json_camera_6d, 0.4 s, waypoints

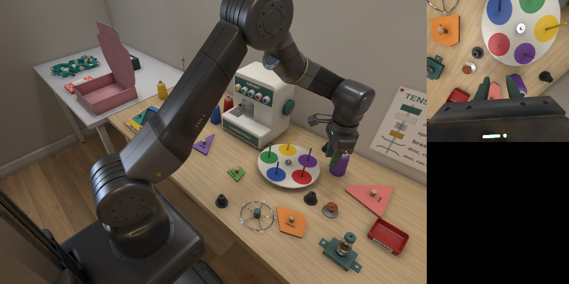R 377 54 786, 5 75 65, 10 -66 75, 36. Base. Camera 709, -5 -75 -66
{"arm": {"position": [0.377, 0.054, 0.786], "rotation": [-0.994, -0.024, 0.105, 0.095, -0.656, 0.749], "gripper": 0.036}, "base": [0.000, 0.000, 0.000]}

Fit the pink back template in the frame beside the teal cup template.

{"arm": {"position": [0.514, 0.117, 0.770], "rotation": [-0.982, -0.078, 0.172, 0.181, -0.650, 0.738], "gripper": 0.036}, "base": [0.000, 0.000, 0.000]}
